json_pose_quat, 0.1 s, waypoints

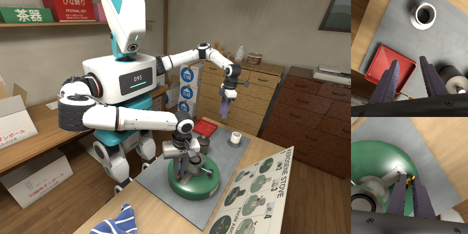R 515 -133 121, 0 0 -100, -67 -74 0, 14. L 486 330 182, 0 0 -100, 64 -76 0, 42. Base. Camera 755 -507 682, -50 68 -54, 79 61 5
{"right": {"position": [0.515, -0.133, 0.121], "rotation": [0.002, -0.933, 0.360, -0.001], "gripper": 0.014}, "left": {"position": [0.486, 0.330, 0.182], "rotation": [0.001, -0.939, -0.343, 0.000], "gripper": 0.042}, "base": [0.000, 0.000, 0.000]}

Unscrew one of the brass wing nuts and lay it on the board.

{"right": {"position": [0.497, -0.149, 0.116], "rotation": [-0.002, -0.919, 0.393, 0.002], "gripper": 0.000}, "left": {"position": [0.486, 0.330, 0.183], "rotation": [0.000, -0.939, -0.343, 0.000]}, "base": [0.000, 0.000, -0.001]}
